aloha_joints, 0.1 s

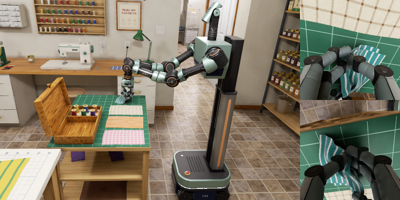R joints 53 -19 51 -9 -102 -160, 648 -51 905, 4 6 -100, -99 14 -3, 0, tips 0 -8 146, 12 2 146, -12 3 148. L joints 53 -18 52 -8 -103 -160, 649 60 910, 4 -6 -100, 99 14 3, 0, tips 0 1 142, 12 -6 145, -12 5 144. Torso joints 699. Base. Camera 602 1663 1582, -7 -92 -40, -100 6 3
[0.919, -0.311, 0.913, -0.148, -1.795, -2.794, 0.00, 0.000, 0.001, 0.142, 0.012, -0.006, 0.145, -0.012, 0.005, 0.144, 0.922, -0.325, 0.886, -0.155, -1.773, -2.784, 0.00, 0.000, -0.008, 0.146, 0.012, 0.002, 0.146, -0.012, 0.003, 0.148, 0.699, 0.000, 0.000, 0.000]

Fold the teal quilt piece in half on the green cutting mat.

[0.931, -0.306, 0.923, -0.134, -1.774, -2.803, 0.00, 0.000, -0.013, 0.134, 0.012, 0.005, 0.140, -0.012, 0.016, 0.138, 0.934, -0.318, 0.900, -0.138, -1.756, -2.788, 0.00, 0.000, 0.016, 0.133, 0.012, -0.012, 0.138, -0.012, -0.016, 0.137, 0.699, 0.000, 0.000, 0.000]
